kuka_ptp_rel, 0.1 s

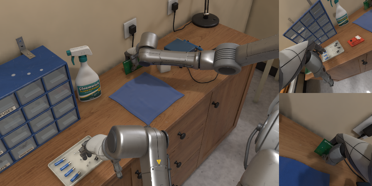R joints 46 10 -25 48 3 -58 47, 824 -197 16, 0 0 -100, 97 -25 0, 0, tips 18 47 131, 24 60 134, 6 61 134, -11 62 131. L joints 2 43 -12 140 25 -91 39, 484 338 162, 0 0 -100, -100 0 0, 104, tips 9 10 133, 25 -112 135, 6 -113 135, -11 -113 131. Torso joints 795. Base. Camera 93 648 904, 46 -56 -69, -79 -62 -2

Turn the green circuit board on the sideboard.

R: PTP_REL {A1 -0.10, A2 0.05, A3 0.09, A4 0.65, A5 -0.04, A6 -0.53, A7 -0.06}
R: SET_thumb({thumb_x 0.0, thumb_y 1.0, thumb_z 0.0})
